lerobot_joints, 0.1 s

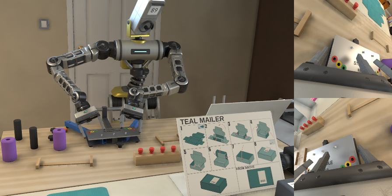R joints 43 72 -72 101 52 -19 49, 507 -317 55, 69 30 -66, 8 -94 -34, 89. L joints 58 -1 -93 82 10 -71 108, 490 -129 54, 72 -20 -66, 5 -94 34, 89. Torso joints 418. Base. Camera 1979 -444 670, -93 25 -28, 25 97 4
{"right_j1.pos": 43.3, "right_j2.pos": 71.8, "right_j3.pos": -72.5, "right_j4.pos": 101.1, "right_j5.pos": 52.1, "right_j6.pos": -18.9, "right_j7.pos": 49.5, "right_grip.pos": 81, "left_j1.pos": 57.7, "left_j2.pos": -1.1, "left_j3.pos": -92.6, "left_j4.pos": 82.1, "left_j5.pos": 9.9, "left_j6.pos": -71.2, "left_j7.pos": 108.3, "left_grip.pos": 81, "t1.pos": 417.7, "forward.pos": 0.0, "left.pos": 0.0, "turn_left.pos": 0.0}

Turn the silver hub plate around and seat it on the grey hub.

{"right_j1.pos": 43.8, "right_j2.pos": 72.1, "right_j3.pos": -72.6, "right_j4.pos": 101.5, "right_j5.pos": 53.1, "right_j6.pos": -19.0, "right_j7.pos": 48.9, "right_grip.pos": 88, "left_j1.pos": 58.0, "left_j2.pos": -1.0, "left_j3.pos": -92.3, "left_j4.pos": 82.7, "left_j5.pos": 10.2, "left_j6.pos": -71.7, "left_j7.pos": 108.0, "left_grip.pos": 89, "t1.pos": 417.7, "forward.pos": 0.0, "left.pos": 0.0, "turn_left.pos": 0.0}
